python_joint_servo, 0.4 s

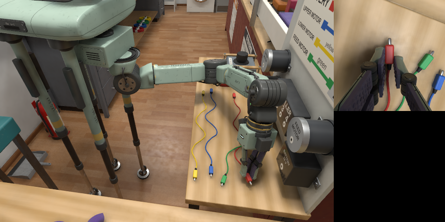R joints -27 90 69 93 -96 -95 -7, 738 -228 42, 2 -28 -96, -87 -48 12, 12. Torso joints 571. Base. Camera 658 -647 598, -29 70 -65, 94 35 -4
arm.servo_j([-0.472, 1.567, 1.209, 1.616, -1.679, -1.658, -0.118])
arm.gripper.move(0.012)
torso.move(0.571)
base.move(0.000, 0.000, 0.000)

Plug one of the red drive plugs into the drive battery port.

arm.servo_j([-0.505, 1.571, 1.184, 1.622, -1.721, -1.624, -0.412])
arm.gripper.move(0.000)
